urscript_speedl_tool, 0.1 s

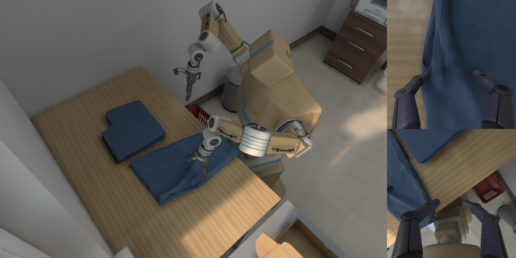R 14 976 941, -14 99 -10, 1 11 99, 44, tips 0 -31 146, 0 30 147. L 49 1134 589, -29 93 -23, -63 0 77, 85, tips 0 51 146, 0 -51 147. Base. Camera 1157, 4 80 60, 100 -4 0

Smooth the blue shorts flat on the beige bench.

speedl(in_tool([0.000, 0.000, 0.000, 0.00, 0.00, 0.00]), a=5) # right
rq_move(165) # right
set_thumb([0.000, 0.000, 0.000]) # right
set_index([0.000, 0.000, 0.000]) # right
speedl(in_tool([-0.003, 0.006, 0.016, 0.00, 0.00, 0.00]), a=5) # left
rq_move(81) # left
set_thumb([0.000, 0.000, 0.000]) # left
set_index([0.000, 0.000, 0.000]) # left
set_base([0.000, 0.000, 0.00])
